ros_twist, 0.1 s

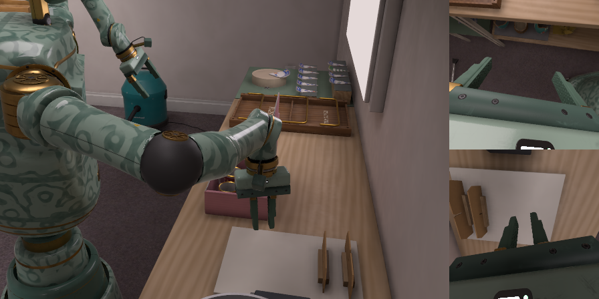R 500 -309 147, 2 -15 -99, -99 15 -5, 24. L 343 442 227, 52 2 -85, -43 -85 -28, 110. Base. Camera 218 -1042 726, 23 86 -46, 97 -25 0

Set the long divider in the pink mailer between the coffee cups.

right_twist: {linear: {x: 0.026, y: -0.155, z: -0.002}, angular: {x: 0.07, y: 0.05, z: -0.74}}
right_gripper: {position: 0.024}
left_twist: {linear: {x: 0.000, y: 0.000, z: 0.000}, angular: {x: 0.00, y: 0.00, z: 0.00}}
left_gripper: {position: 0.110}
cmd_vel: {linear: {x: 0.000, y: 0.000}, angular: {z: 0.00}}
